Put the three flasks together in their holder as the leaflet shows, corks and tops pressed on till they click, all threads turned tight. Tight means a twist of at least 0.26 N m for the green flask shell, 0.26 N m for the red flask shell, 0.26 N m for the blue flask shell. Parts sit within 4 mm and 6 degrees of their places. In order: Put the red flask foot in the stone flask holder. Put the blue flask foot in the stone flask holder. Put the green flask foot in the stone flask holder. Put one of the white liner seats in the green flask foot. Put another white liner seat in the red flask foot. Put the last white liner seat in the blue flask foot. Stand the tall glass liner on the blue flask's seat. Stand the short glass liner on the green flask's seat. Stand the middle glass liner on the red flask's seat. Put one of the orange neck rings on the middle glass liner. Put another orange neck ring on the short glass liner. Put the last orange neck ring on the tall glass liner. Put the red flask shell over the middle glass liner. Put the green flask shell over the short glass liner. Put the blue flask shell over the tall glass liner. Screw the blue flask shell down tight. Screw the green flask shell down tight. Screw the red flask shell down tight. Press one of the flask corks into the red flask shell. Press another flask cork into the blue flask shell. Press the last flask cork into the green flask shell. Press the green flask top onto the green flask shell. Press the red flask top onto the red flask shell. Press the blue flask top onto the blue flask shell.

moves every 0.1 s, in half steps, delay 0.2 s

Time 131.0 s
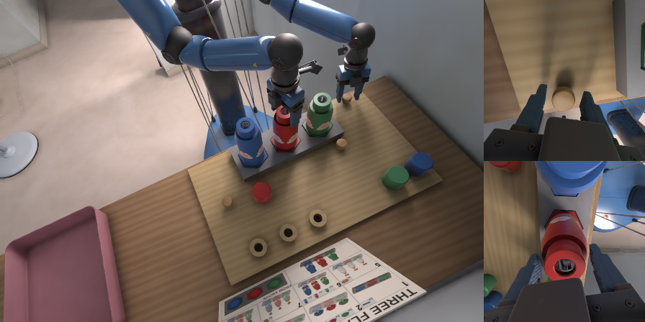C563 R506658364500600500432500574073e436614400 L565697402500599483400500496051e503620459

R500500500500382500500
R500500500500382500500
R500498500500382500500
R500498500500382500500
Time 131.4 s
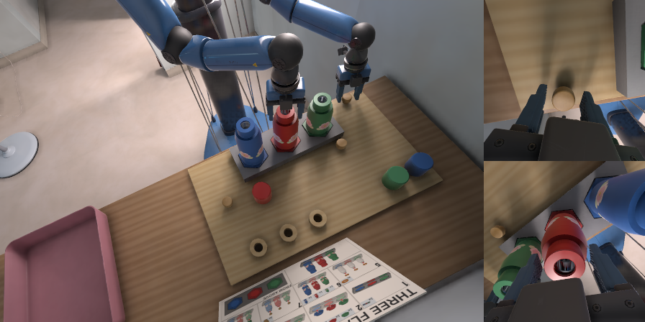C563 R506658363500600500400500504073e436614400 L565697402500599483400500496051e503620459

R499500502500382500500
R499500502500382500500
R500498500500382500500
R500498500500382500500
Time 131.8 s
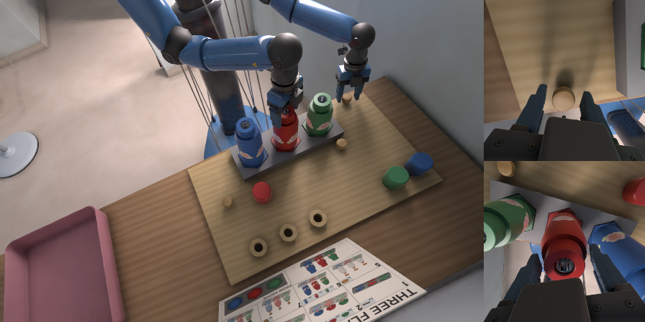C563 R506658364500600500434500425073e436614400 L565697402500599483400500496051e503620459

R500500500500382500500
R500500500500382500500
R500498500500382500500
R500498500500382500500
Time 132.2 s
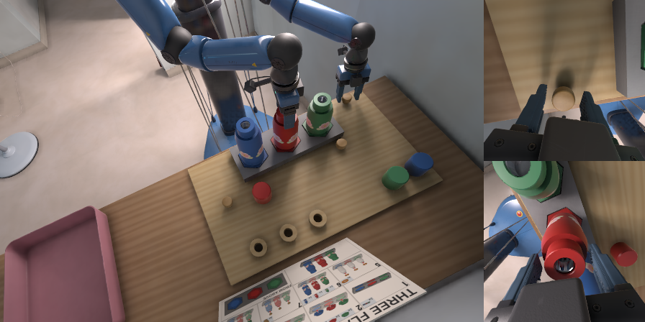C563 R506658364500600500529500404073e436614400 L565697402500599483400500496051e503620459

R500500500500382500500
R500500500500382500500
R500500500500382500500
R500500500500382500500
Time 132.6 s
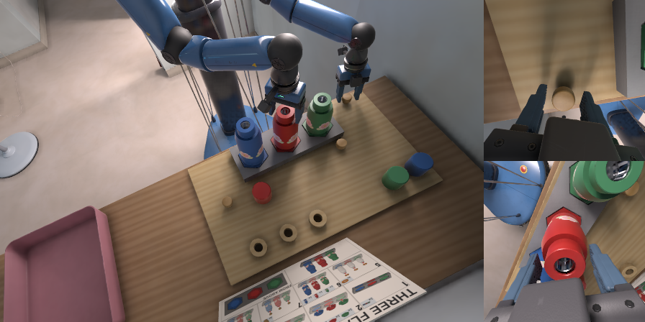C563 R506658364500600500593500463073e436614400 L565697402500599483400500496051e503620459

R500498500500382500500
R499498502498382499500
R499500502498402499500
R500500500500442500500
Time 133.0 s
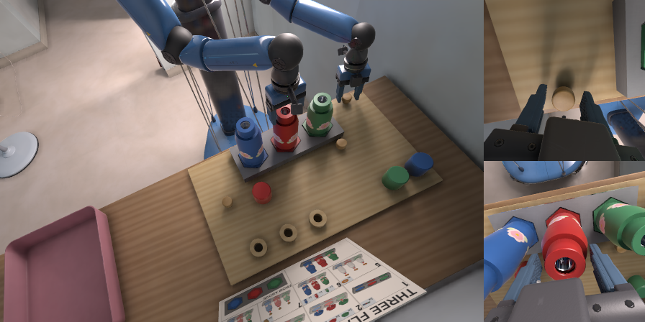C563 R506658363500600500592500539073e436614399 L565697402500599483400500496051e503620459

R500498500500474500500
hold
R500500500500498500500
R500500500
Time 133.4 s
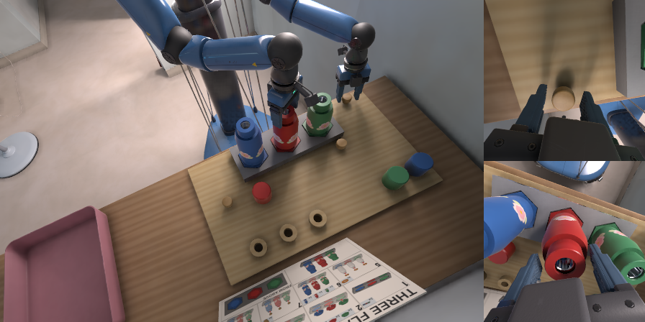C563 R506658364500600500562500579073e436614400 L565697402501599483400500496051e503620459

hold
R500500500500500500475
hold
hold
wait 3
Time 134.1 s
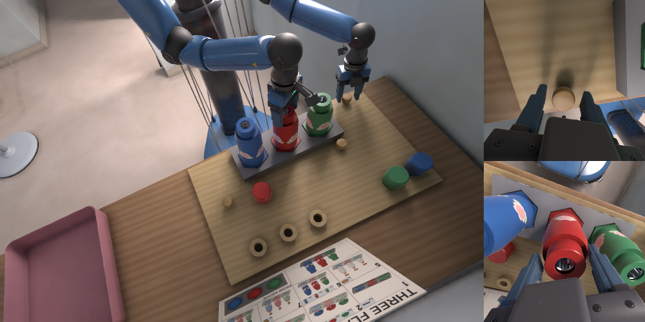C563 R506658363500600500561500579061e436614400 L565697402501599483400500496051e503620459

R500500500500528500500
R500500500500576500494
R498500499500606500500
R498500499501616498500
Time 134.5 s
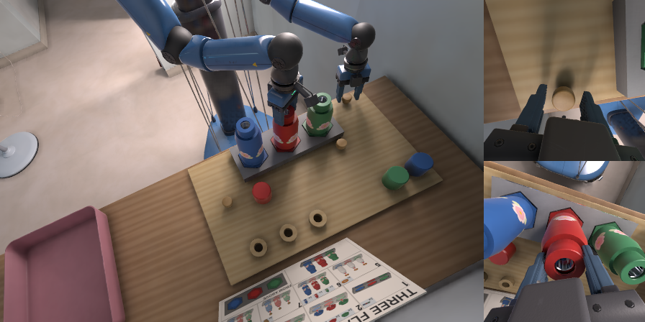C563 R506658364500600500568500574053e436614400 L565697402500599483400500496051e503620459

R500500500500618500500
R500500500500618500500
R500500500500618500500
R500500500500620500500
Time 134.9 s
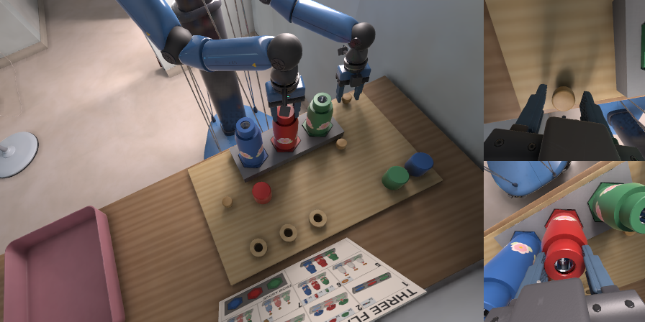C563 R506658363500600500600500498052e436614400 L565697402500599483400500496051e503620459

R500500500500620500500
R500500500500618500500
R500500500500618500500
R498500499500620500500
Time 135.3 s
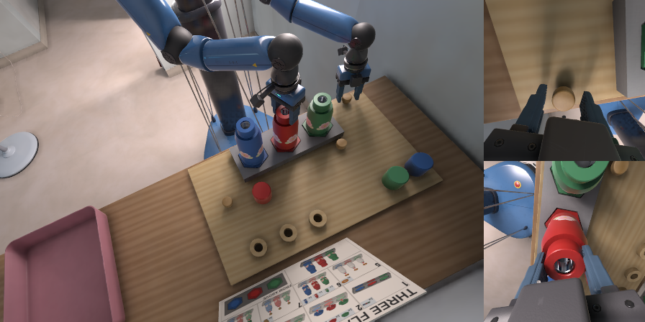C563 R506659364500600500561500421052e436614400 L565697402500599483400500496051e503620459

R498500499498618499500
R500500500500618500500
R500500500499618502500
R498500499499618502500
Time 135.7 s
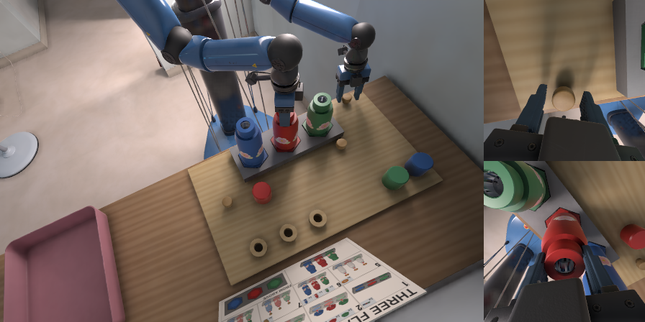C563 R506659364500600500476500403052e436614400 L565697402500599483400500496051e503620459

R498500499500618500500
R498500499499618502500
R500500500499620502500
R497500500499620502500
